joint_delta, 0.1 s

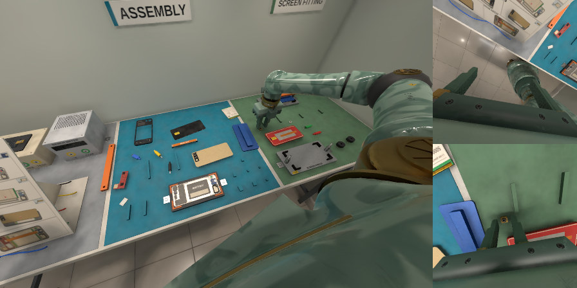R joints 78 77 -87 91 110 -86 -124, 443 -494 848, 1 0 -100, -27 -96 0, 27. L joints 134 77 -101 125 156 -130 97, 360 347 1099, 1 0 -100, 0 -100 0, 110. Torso joints 299. Base. Camera 145 -42 1328, 52 -35 -78, -55 -83 0

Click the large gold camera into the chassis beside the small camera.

R498498499500497503499500 B500500500
